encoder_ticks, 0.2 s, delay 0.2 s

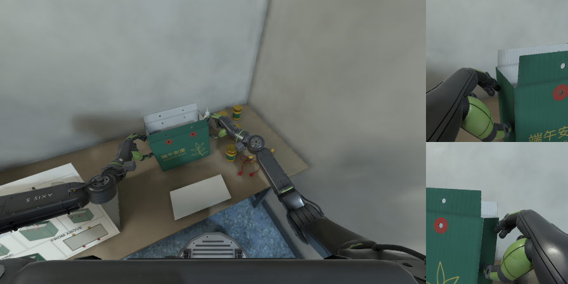R joints 25 13 -26 84 94 -30 -40, 567 20 933, 26 82 -50, 67 21 71, 57, tips 13 12 124, 22 85 125, 6 82 125, -10 40 64, -21 39 58. L joints 46 79 -86 130 -32 -53 144, 460 269 933, 64 -38 -67, -76 -44 -47, 58, tips 14 -12 124, 22 -85 126, 6 -83 125, -10 -41 65, -22 -39 58. Torso joints 428. Base. Head 0 50. Camera 99 1 1392, 64 0 -77, 0 -100 0
2327,2195,1758,3007,3122,1712,1598,57,13,12,124,22,85,125,6,82,125,-10,40,64,-21,39,58,2574,2944,1070,3532,1683,1441,3685,58,14,-12,124,22,-85,126,6,-83,125,-10,-41,65,-22,-39,58,428,0,0,2048,2047,2616

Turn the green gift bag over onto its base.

2360,2231,1762,3024,3113,1689,1659,57,15,11,125,24,82,126,6,83,125,-10,40,66,-21,39,60,2578,3009,1084,3554,1685,1491,3699,57,15,-10,125,23,-82,125,6,-82,125,-10,-41,65,-22,-39,59,428,0,0,2048,2048,2616
